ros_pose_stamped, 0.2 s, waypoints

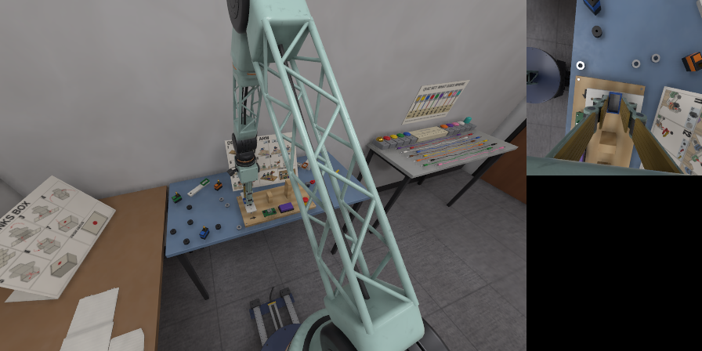R 718 52 84, 0 1 -100, 100 2 0, 29. Base. Camera 60 183 826, 71 -23 -66, -31 -95 0
pose: {position: {x: 0.7179, y: 0.0516, z: 0.0836}, orientation: {x: -0.701, y: -0.713, z: -0.003, w: 0.002}}
gripper: {position: 0.0293}
base: {forward: 0.0000, left: 0.0000, turn_left: 0.000}

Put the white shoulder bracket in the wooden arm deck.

pose: {position: {x: 0.7179, y: 0.0516, z: 0.0786}, orientation: {x: -0.702, y: -0.713, z: 0.002, w: 0.000}}
gripper: {position: 0.0000}
base: {forward: -0.0002, left: -0.0001, turn_left: 0.000}
